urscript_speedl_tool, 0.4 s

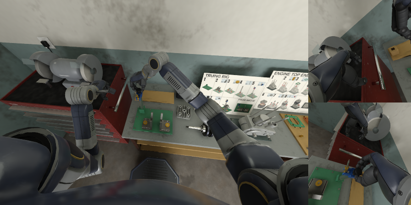R -91 460 409, 0 100 0, -92 0 38, 22, tips 14 29 124, 24 66 125, 6 66 125, -10 40 62, -21 39 56. L -282 472 392, -5 97 22, 15 23 -96, 56, tips 15 -12 125, 24 -82 125, 7 -83 125, -10 -40 66, -22 -39 59. Base. Camera 730, 0 82 57, 100 0 0

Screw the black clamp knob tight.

speedl(in_tool([0.000, 0.001, 0.000, 0.00, 0.02, 2.05]), a=5) # right
rq_move(237) # right
set_thumb([0.000, -0.009, 0.006]) # right
set_index([-0.001, 0.005, 0.001]) # right
set_middle([-0.002, 0.006, 0.002]) # right
set_ring([0.000, 0.000, -0.007]) # right
set_little([-0.002, 0.003, -0.005]) # right
speedl(in_tool([-0.001, 0.000, 0.001, 0.00, 0.00, 0.00]), a=5) # left
rq_move(106) # left
set_thumb([0.000, 0.000, 0.000]) # left
set_index([0.000, 0.000, 0.000]) # left
set_middle([0.000, 0.000, 0.000]) # left
set_ring([0.000, 0.000, 0.000]) # left
set_little([0.000, 0.000, 0.000]) # left
set_base([0.000, 0.000, 0.000])
